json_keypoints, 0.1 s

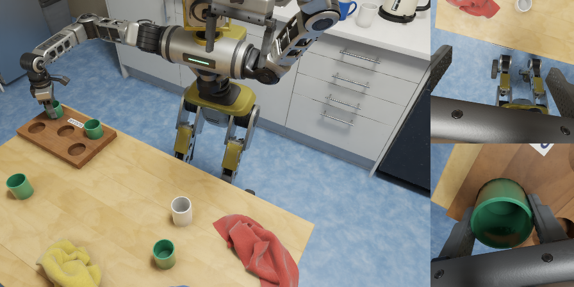R 312 -529 854, 0 -1 -100, 76 65 -1, 58. L 383 220 1323, 21 -2 -98, -9 -100 0, 110. Base. Camera 960 422 1691, -64 -27 -72, -40 92 1
{"right": {"points": [312.6, -527.4, 973.9, 282.7, -553.7, 854.2, 342.0, -503.5, 853.6]}, "left": {"points": [358.2, 222.1, 1439.9, 377.5, 154.9, 1322.7, 388.5, 284.4, 1322.3]}, "base": [0.0, 0.0, 0.000]}

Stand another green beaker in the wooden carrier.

{"right": {"points": [312.5, -527.4, 973.8, 271.1, -563.3, 854.2, 353.3, -493.7, 853.4]}, "left": {"points": [358.2, 221.9, 1439.9, 377.5, 154.8, 1322.6, 388.6, 284.3, 1322.4]}, "base": [-0.1, 0.0, 0.000]}
